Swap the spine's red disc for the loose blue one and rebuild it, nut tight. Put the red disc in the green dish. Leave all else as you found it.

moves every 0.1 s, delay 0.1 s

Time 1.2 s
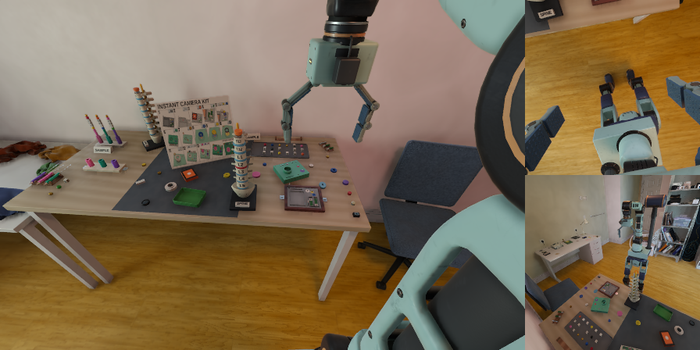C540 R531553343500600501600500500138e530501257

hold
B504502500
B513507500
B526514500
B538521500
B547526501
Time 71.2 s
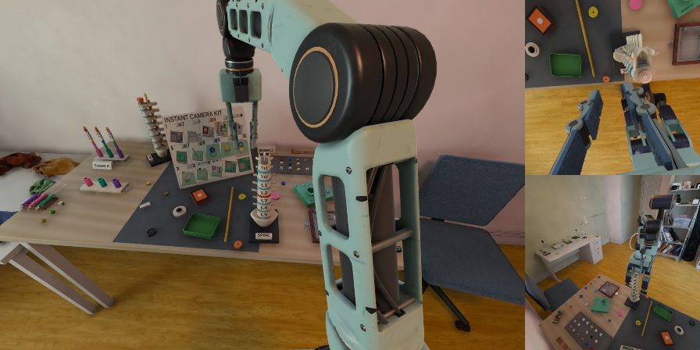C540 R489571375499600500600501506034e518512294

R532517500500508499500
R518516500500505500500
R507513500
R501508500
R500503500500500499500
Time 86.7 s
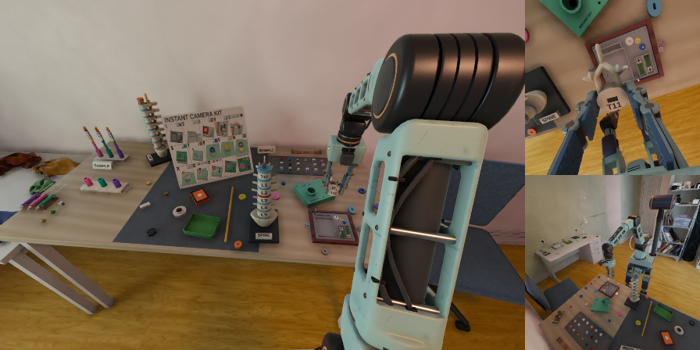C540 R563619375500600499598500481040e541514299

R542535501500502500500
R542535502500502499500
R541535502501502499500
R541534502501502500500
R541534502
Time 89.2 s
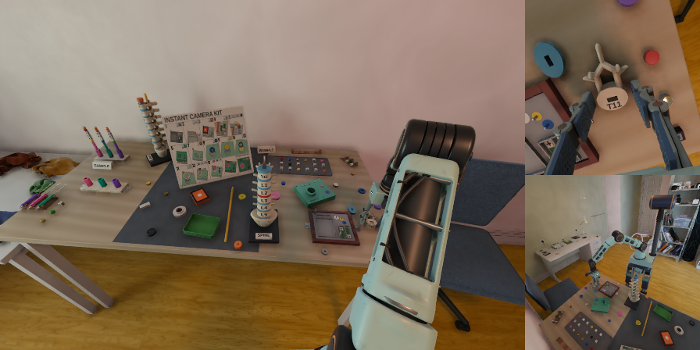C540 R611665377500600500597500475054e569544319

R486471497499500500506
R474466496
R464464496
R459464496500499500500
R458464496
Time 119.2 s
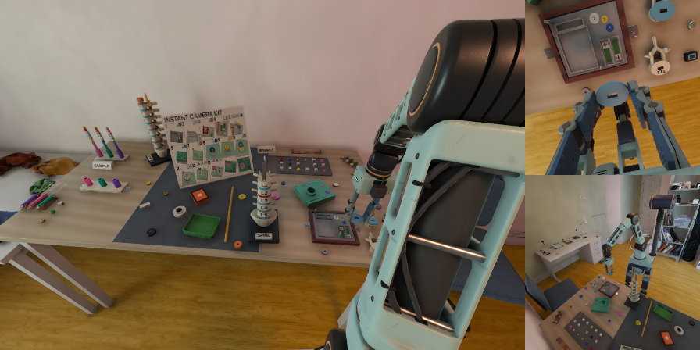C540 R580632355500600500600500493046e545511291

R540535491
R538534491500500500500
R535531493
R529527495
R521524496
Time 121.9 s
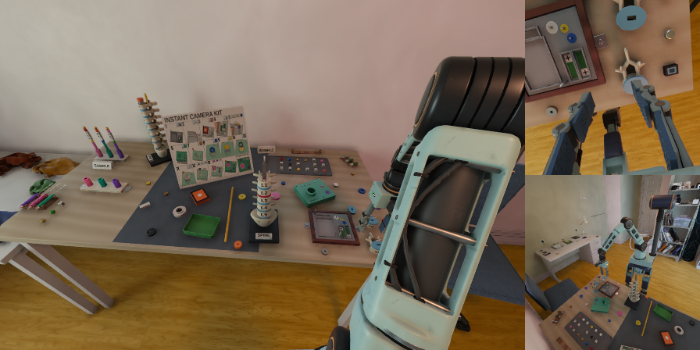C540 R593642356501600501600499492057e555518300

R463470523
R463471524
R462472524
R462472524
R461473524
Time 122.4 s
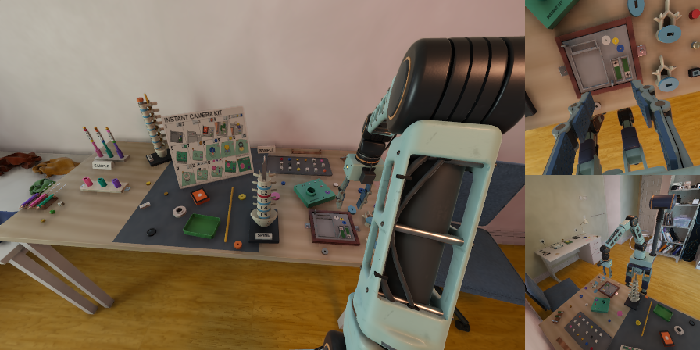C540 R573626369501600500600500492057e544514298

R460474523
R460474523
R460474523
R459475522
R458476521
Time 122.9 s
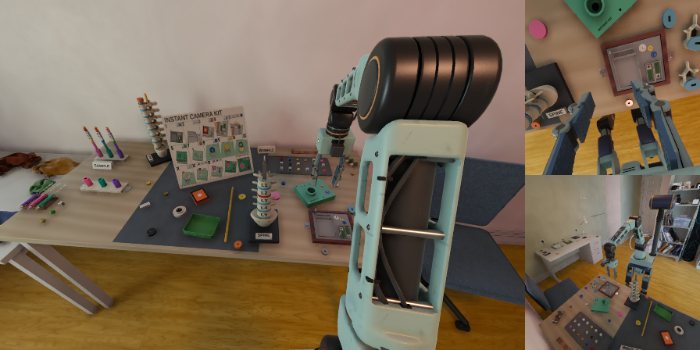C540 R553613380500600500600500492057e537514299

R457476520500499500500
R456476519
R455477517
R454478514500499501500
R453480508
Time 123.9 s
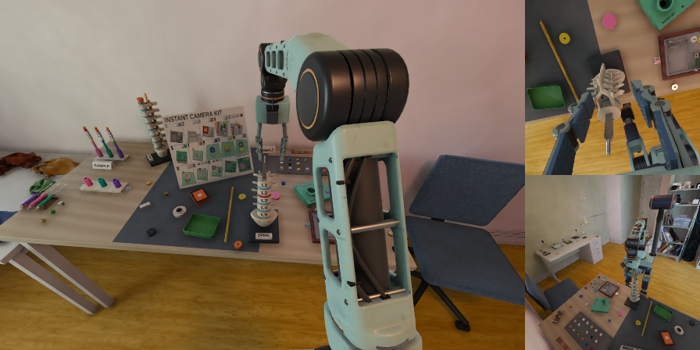C540 R505591388501600500600499495057e521517304

R489507468500499501500
R496509475500499500500
R500510487
R500509496
R500506501
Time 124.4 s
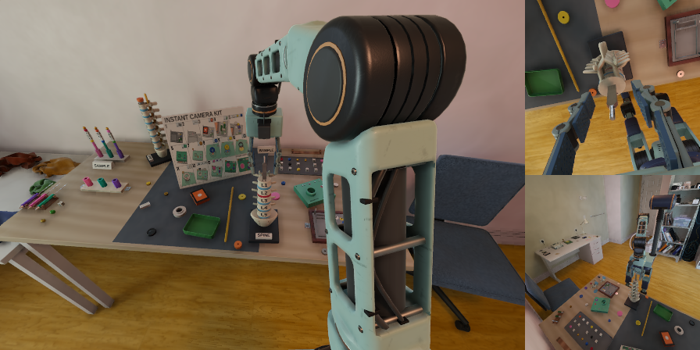C540 R501595376500600500600500496057e521510292

hold
R500500500
hold
R500501500
R500507500
R500515500
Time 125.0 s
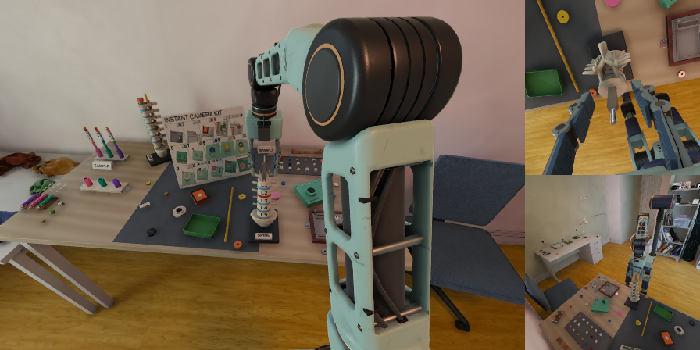C540 R501597376500600500600500496057e521511292

R500520500
R500521500
R500517499
R500510500
R500504500
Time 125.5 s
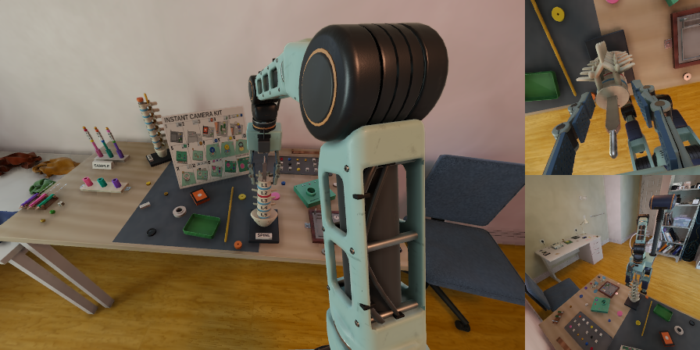C540 R501606376500600500600500496057e520512294

R500501500
hold
R500500500500500500481
hold
hold
hold
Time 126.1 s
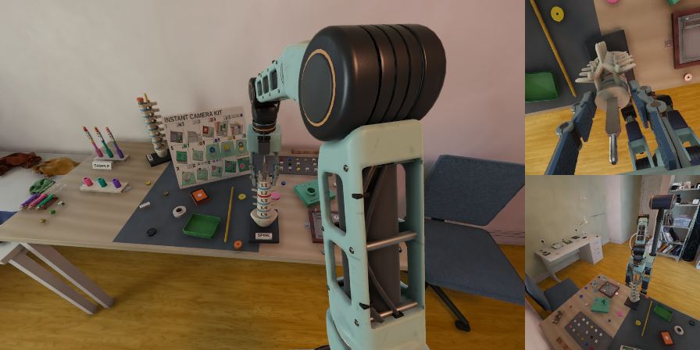C540 R501607376500600500600500496046e520512294

hold
hold
R500499500500500500492
R500492500
R500483500
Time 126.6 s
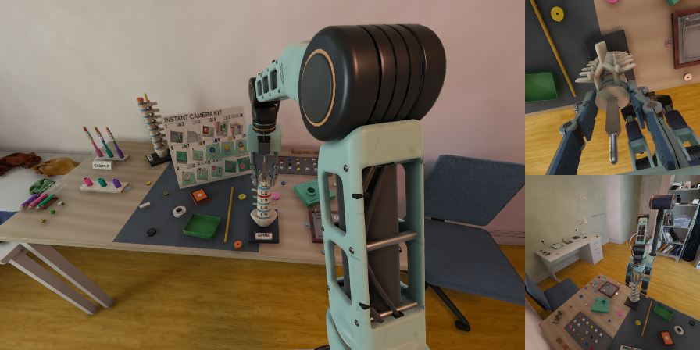C540 R501607376500600500600500496044e520512294

R500470500
R500460500
R500454500
R500454500
R500454501
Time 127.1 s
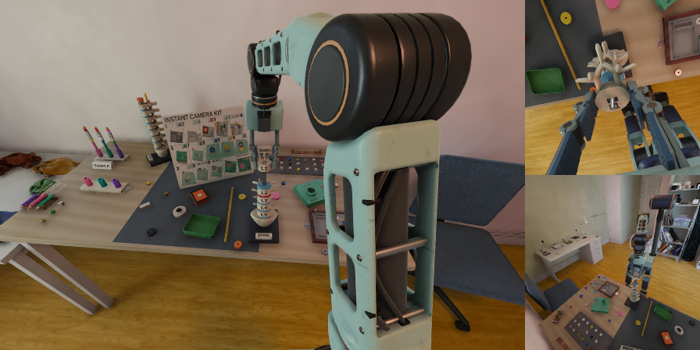C540 R501587376500600500600500496044e521510291

R499456501
R500459500
R500466500
R500475500
R500486501
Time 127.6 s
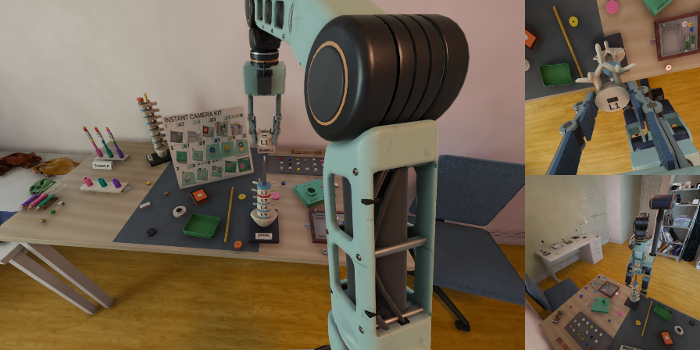C540 R500566376500600500600500496044e521510292

R500494501
hold
R500500500
hold
R500501500
R505505503500499500500
R511511506500498500500
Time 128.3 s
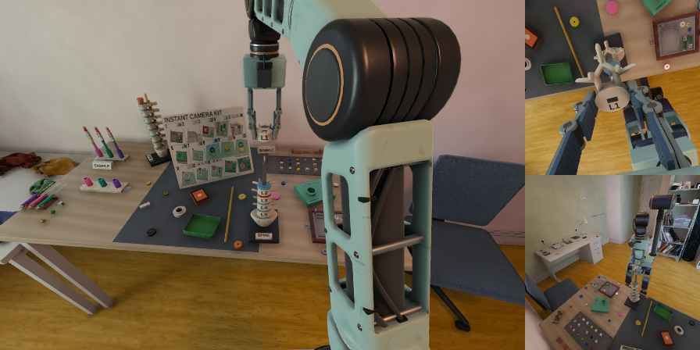C540 R501563376500600500600500496044e521511293

R521522510500497501500
R529532514500497501500
R533538516500497500500
R532542516501496500500
R529545514501496500500
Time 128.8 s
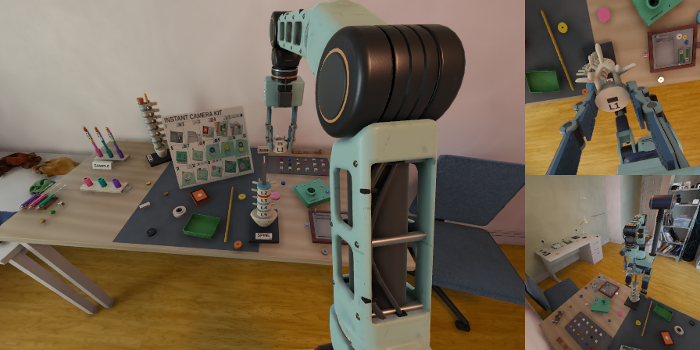C540 R514579382500600499600500502044e524512295

R527547512500497499500
R522549511500497499500
R518552510501497500500
R514553508501497500500
R512554506
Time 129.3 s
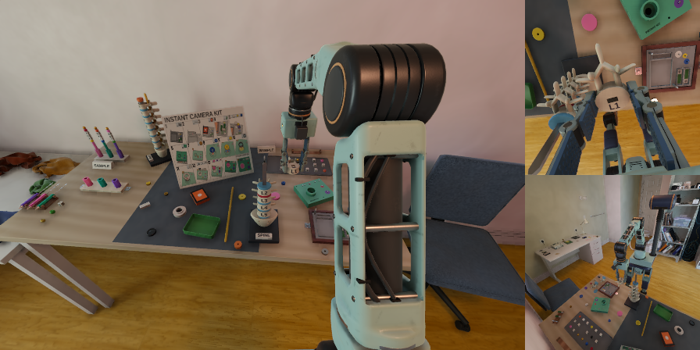C540 R527606388500600500600500508044e528516303

R509555506500498500500
R507555505501497500500
R505555505501497500500
R504555504
R503553504500499500500
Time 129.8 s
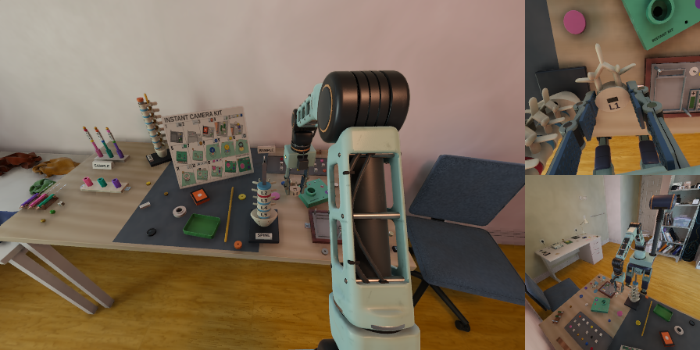C540 R531636392500600500599500512044e530524313

R502552504501498500500
R501546503
R501539501
R500530501
R500524500500500500500
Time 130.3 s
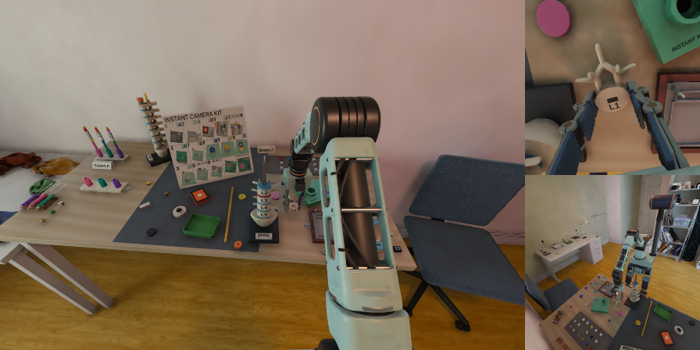C540 R532661393500600500599500514044e531536324

R500516500
R500509500
hold
hold
hold
R500501500500500500515
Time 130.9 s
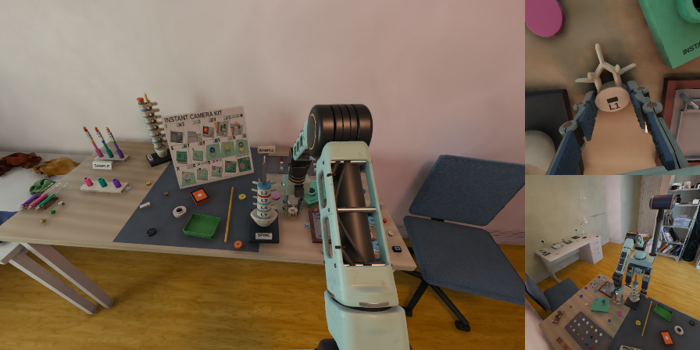C540 R532666394500600500599500514044e531540327

hold
R500500500
hold
R500498500
R500492500
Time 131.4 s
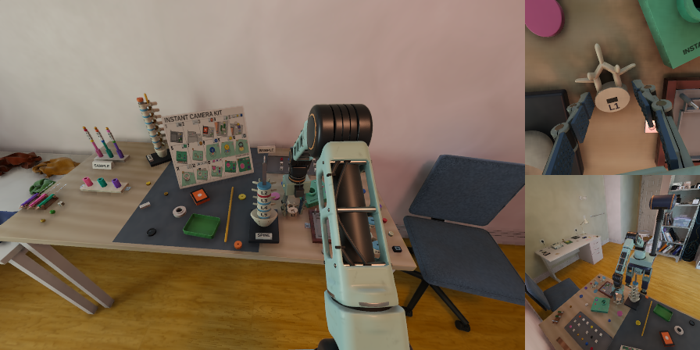C540 R532666393500600500599500514060e531540327

R500483500
R501469500
R502457501
R503449504500502500500
R504447507
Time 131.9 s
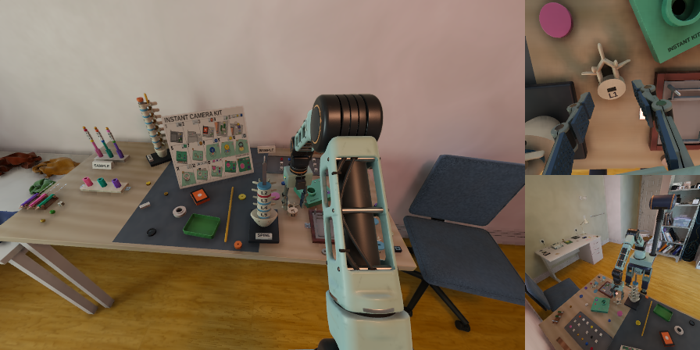C540 R532654394500600501599500514060e531533322

R502447512499503500500
R499448514499503500500
R491449517499503500500
R483452516500503500500
R474455514500504500500
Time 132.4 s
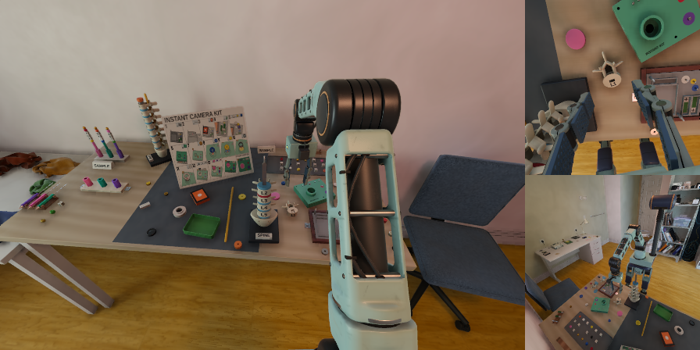C540 R532625400500600500600500509060e531528317

R467459508500504500500
R460465498500504500500
R458471487500503500500
R461478474500503500500
R465485463500503500500
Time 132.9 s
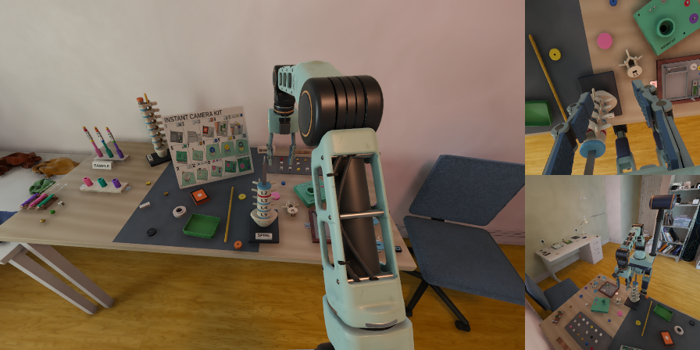C540 R516606402500600500600500503060e523525314

R474492457500503500500
R482497456499503500500
R490502462
R495505471499501501500
R498507484
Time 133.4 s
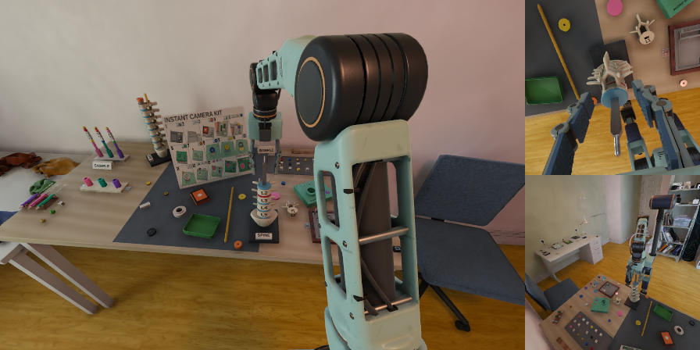C540 R501600380501600501600499497060e520513296

R500508494
R500506500
hold
R500500500
hold
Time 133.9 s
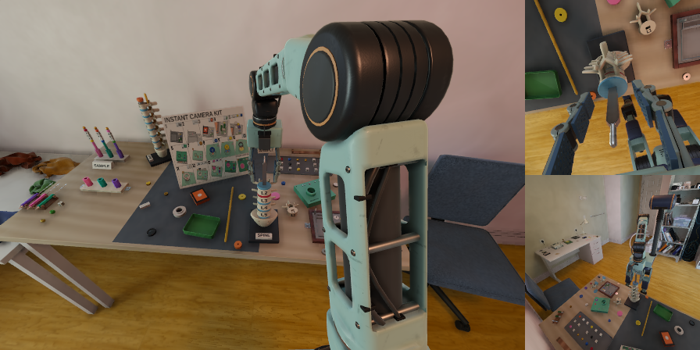C540 R501603376500600500600500497060e520511293

R500501500
R500505500
R500509500
R500512500
R500513500
R500510500
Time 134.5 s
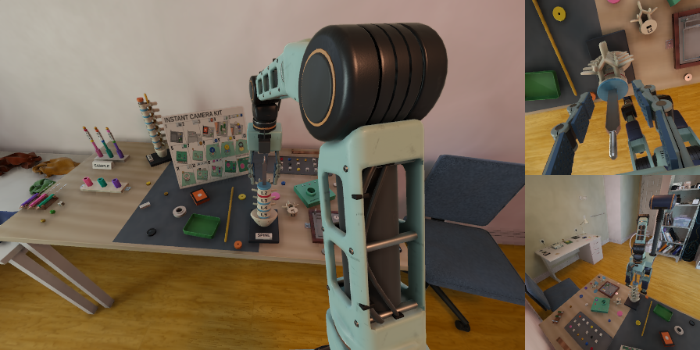C540 R501607376500600500600500497060e520512294

R500506500
hold
R500501500
R500500500500500500481
hold
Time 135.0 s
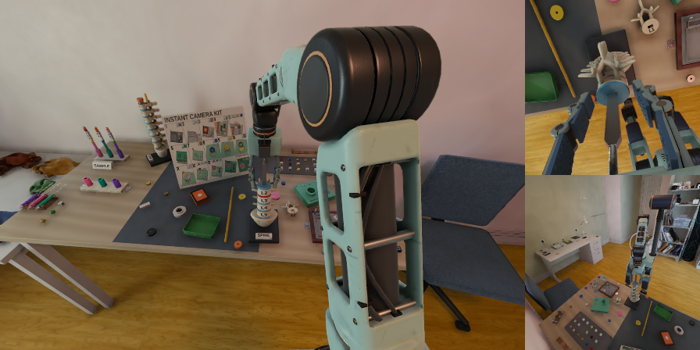C540 R501610376500600500600500497060e520512295

hold
hold
hold
hold
R500499500500500500492
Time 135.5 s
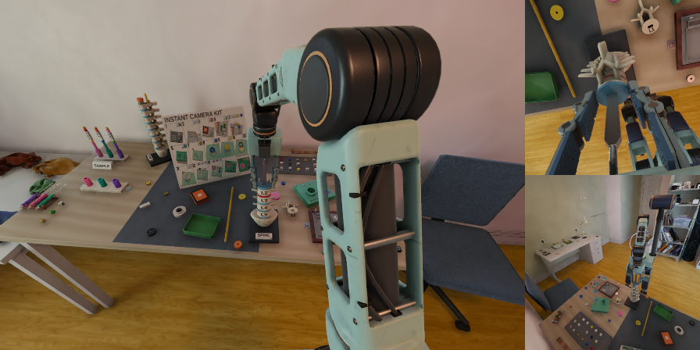C540 R501610376500600500600500497047e520512295

R500494500
R500487500
R500476500
R500466501
R500460500
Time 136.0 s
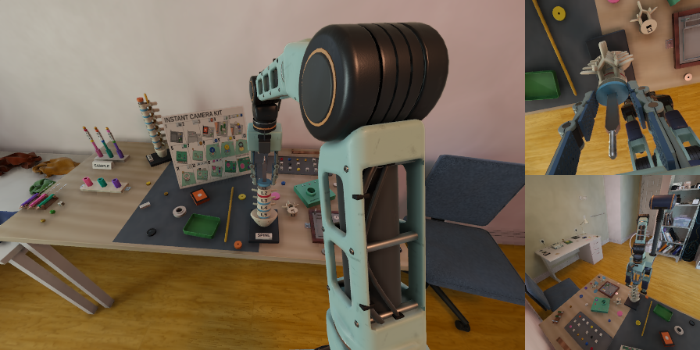C540 R501604376500600500600500497046e520511293

R500459500
R500458500
R500459500
R500460500
R500461501
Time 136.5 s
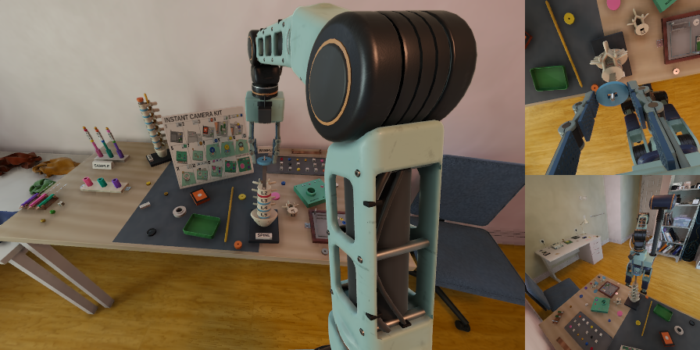C540 R501582376500600500600500497046e521510290

R500465501
R500472500
R500482500
R500489500
R500495501
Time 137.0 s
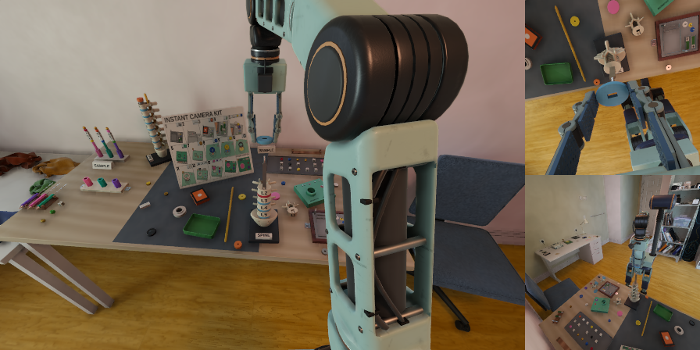C540 R501565375500600500600500497046e521510292

hold
R500500500
hold
R500501500
R504505503
R509511507
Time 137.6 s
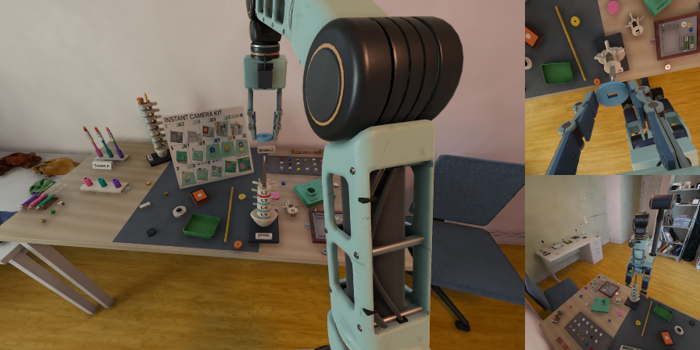C540 R501564376500600500600500497046e521510292

R518520512
R525529517
R528537518
R529540518
R528543515501499499500
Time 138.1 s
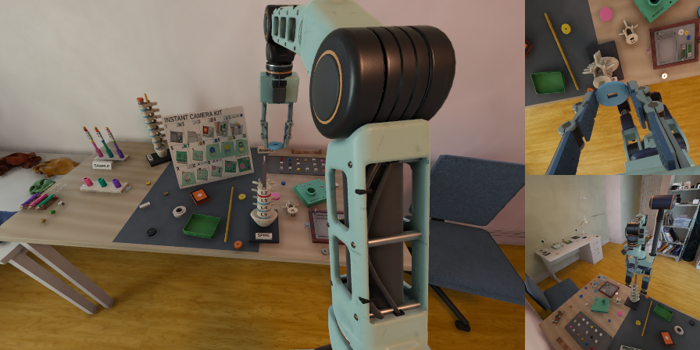C540 R511576382499600499600501497046e523512296

R526546512
R522547509501498500500
R519548508500497500500
R516550507500497500500
R514552506500497500500
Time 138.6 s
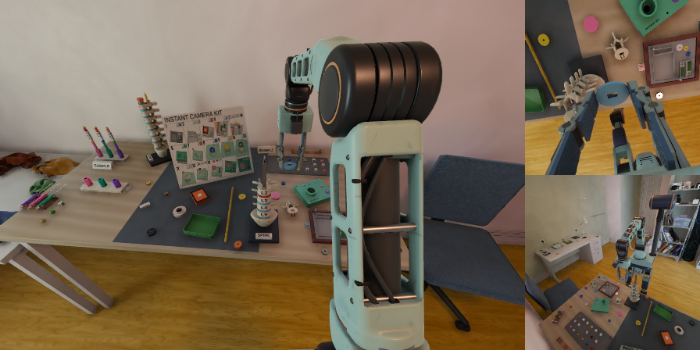C540 R524601389500600500600500500046e527516303

R512552505501496500500
R510551504501496500500
R508551504501495500500
R507552505501495500500
R505549505500496500500
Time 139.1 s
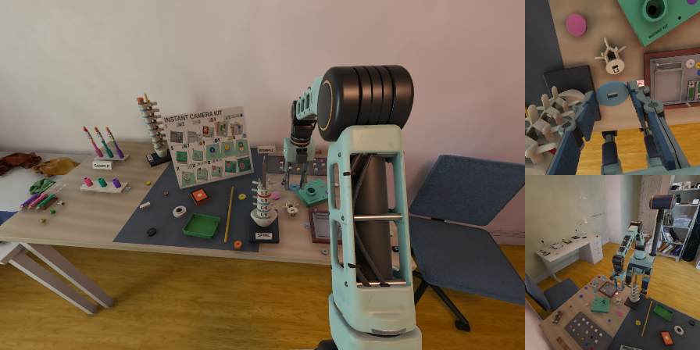C540 R530626391500600500600500506046e530523312

R504547503500496500500e498519519
R502541502501496500500e497517516
R500535501e499515513
R500527500501499500500
R500521500
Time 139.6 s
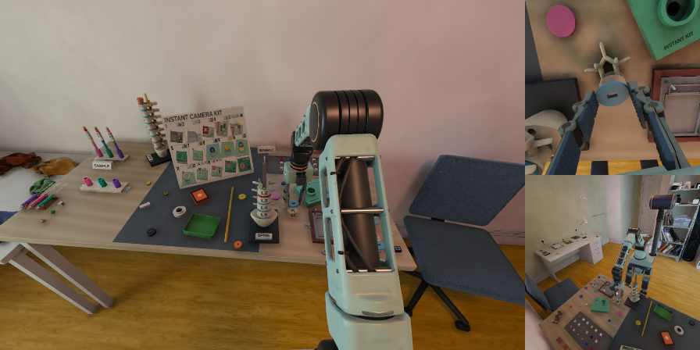C540 R532653393500600500599500514046e530533322

R500515500
R500509500
hold
R501502499
hold
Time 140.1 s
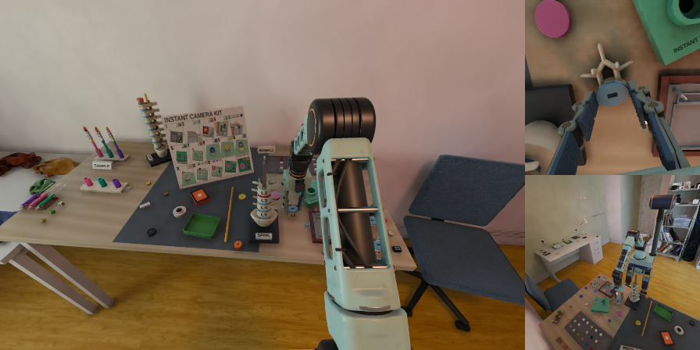C540 R532660394500600501599500514046e530536324

hold
R500501500
R500501500499500500514
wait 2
R500499500
R500498500
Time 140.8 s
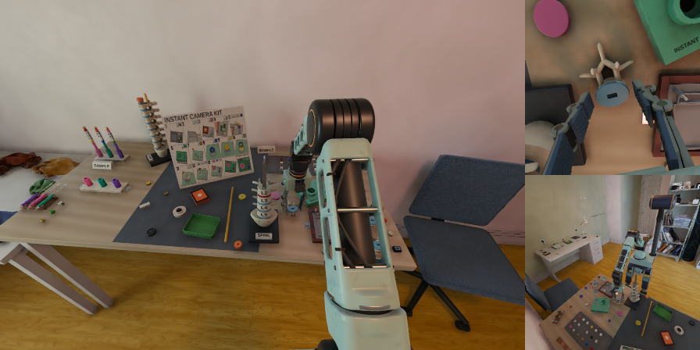C540 R532660393500600500599500514061e530537325

R500492500
R500483501
R498469506
R496457513500501500500
R491452517500502500500
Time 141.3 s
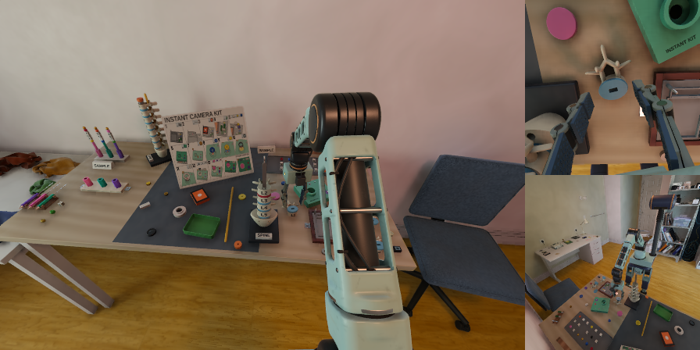C540 R531650395500600500599500514061e530534322

R487450519500503500500
R482451518500503500500
R478451516500504500500
R474452512500504500500
R470453506500504500500
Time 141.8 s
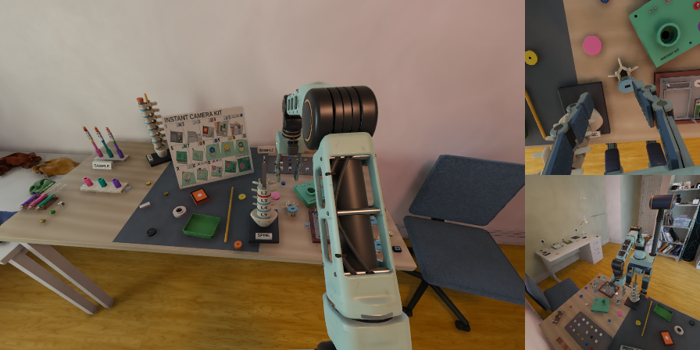C540 R523624404500600500600500508061e526531320

R468456497500504500500
R467460486500504500500
R469468473500504500500
R473474462499504500500
R481483454499503500500
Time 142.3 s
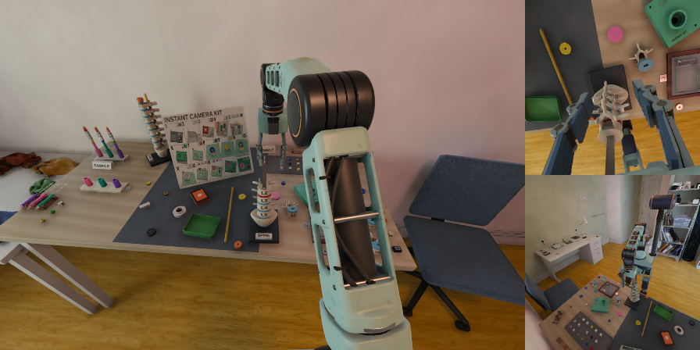C540 R506603397500600501600500501061e520524312

R487491453500503500500
R493497459
R497501469499501500500
R500505484
R500508494
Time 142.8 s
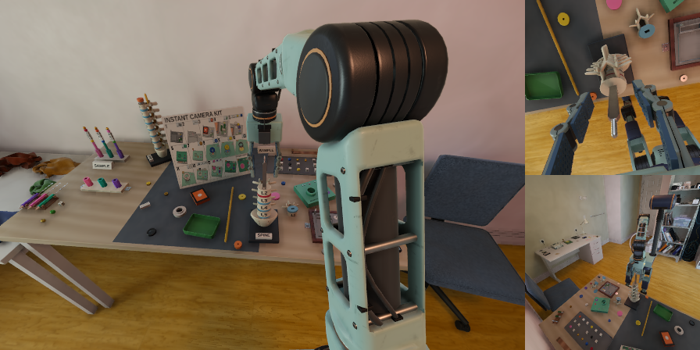C540 R501600376500600501600500497061e519511293

hold
hold
R500500500
hold
R500502500
R500508500
